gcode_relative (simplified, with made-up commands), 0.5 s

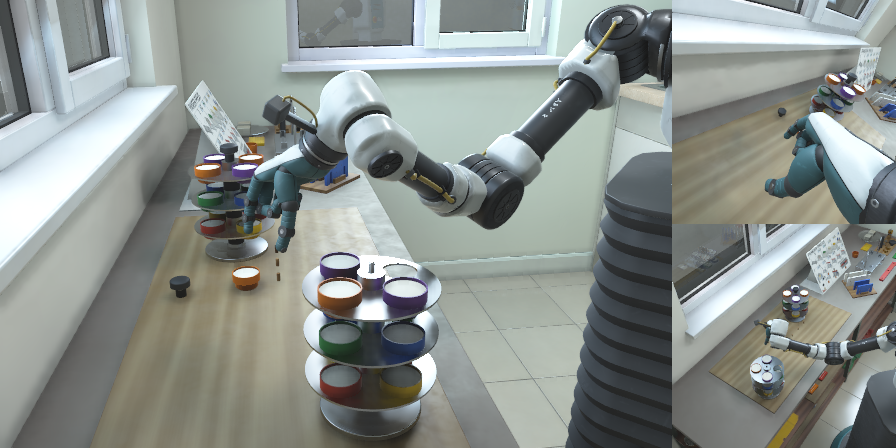R 549 -507 195, 31 -8 -95, -26 -97 0, 47, tips 15 4 124, 15 90 126, 6 44 74, -10 40 66, -22 39 60. Base. Camera 1108 23 504, -75 -55 -36, -58 81 -1

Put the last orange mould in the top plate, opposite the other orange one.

G91 G1 X-72.2 Y-97.0 Z-66.3 A-1.4 B-4.9 C-4.3 S47.4
